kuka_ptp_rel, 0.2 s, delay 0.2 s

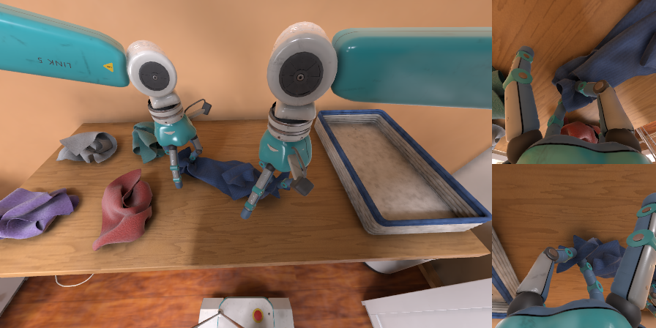R joints 52 23 -72 96 57 -90 31, 360 -65 70, -3 -3 -100, 66 75 -4, 1, tips 0 -4 121, 98 0 107, 0 11 123, -98 0 107. L joints 61 32 -84 79 -109 67 -27, 459 150 32, 1 -1 -100, 1 -100 1, 2, tips 0 10 122, 75 0 122, 0 -6 123, -75 0 122. Torso joints 632. Base. Head 0 48. Camera 155 0 354, 67 0 -74, 0 -100 0

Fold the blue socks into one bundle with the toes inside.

R: PTP_REL {A1 1.47, A2 -2.79, A3 0.28, A4 -4.74, A5 1.25, A6 -0.57, A7 -1.54}
R: GRIP(0.0)
L: GRIP(0.0)
